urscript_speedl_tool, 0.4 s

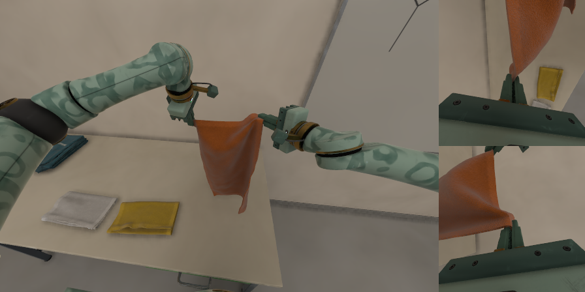R 132 222 396, -48 15 86, -3 -99 15, 3. L -98 260 442, 3 92 40, -25 39 -88, 3. Base. Head 7 40. Camera 1574, 0 64 77, 100 0 0

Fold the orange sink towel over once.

speedl(in_tool([-0.028, -0.013, 0.028, 0.07, -0.46, 0.12]), a=5) # right
rq_move(252) # right
speedl(in_tool([-0.014, -0.035, -0.035, 0.19, -0.26, -0.22]), a=5) # left
rq_move(252) # left
set_base([0.000, 0.000, 0.000])
set_head([0.00, 0.00])
